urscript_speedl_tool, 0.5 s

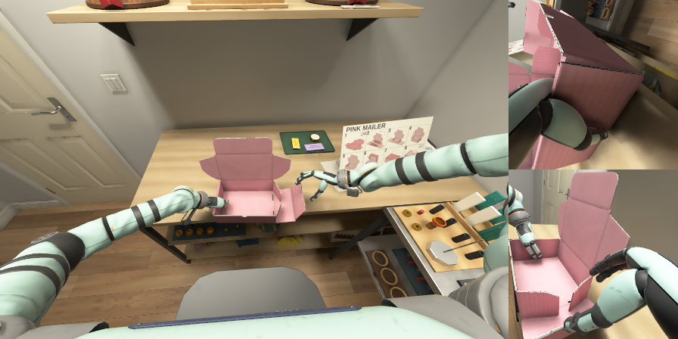R 187 520 338, -55 81 -21, -59 -19 78, 61, tips 13 3 105, 18 77 106, 4 77 105. L -149 662 355, -4 91 42, -100 -1 -5, 5, tips 10 -30 104, 18 -47 104, 3 -49 104. Base. Head -4 49. Camera 680, 0 77 64, 100 0 0

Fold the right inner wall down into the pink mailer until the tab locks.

speedl(in_tool([-0.038, -0.014, 0.007, -0.20, 0.48, 1.17]), a=5) # right
rq_move(118) # right
set_thumb([0.000, 0.018, 0.001]) # right
set_index([0.000, -0.022, 0.000]) # right
set_middle([0.000, -0.015, 0.000]) # right
speedl(in_tool([0.000, 0.000, 0.000, 0.00, 0.00, 0.00]), a=5) # left
rq_move(255) # left
set_thumb([0.000, 0.000, 0.000]) # left
set_index([0.000, 0.000, 0.000]) # left
set_middle([0.000, 0.000, 0.000]) # left
set_base([0.000, 0.000, 0.000])
set_head([0.00, 0.00])
